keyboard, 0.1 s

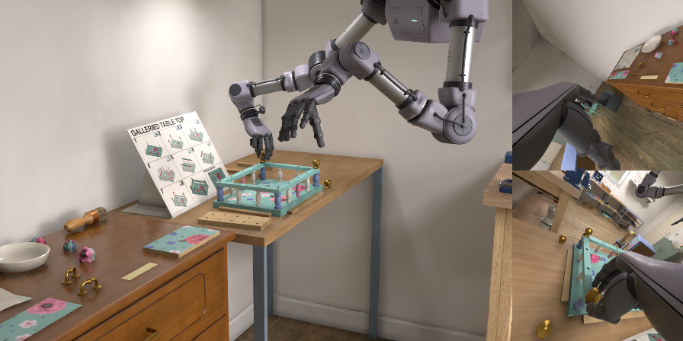R 19 493 2327, 0 100 0, 57 0 -82, 28, tips 14 25 124, 22 68 125, 5 68 126, -11 40 66, -27 38 60. L 107 288 1540, -4 93 -35, 77 26 59, 96, tips 15 12 123, 26 -105 124, 5 -106 125, -16 -106 122, -40 -102 103. Base. Camera 604, 0 23 97, 100 1 0

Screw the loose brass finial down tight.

R> x9 thumb 0 2 0 index 0 -2 0 middle 0 -1 0
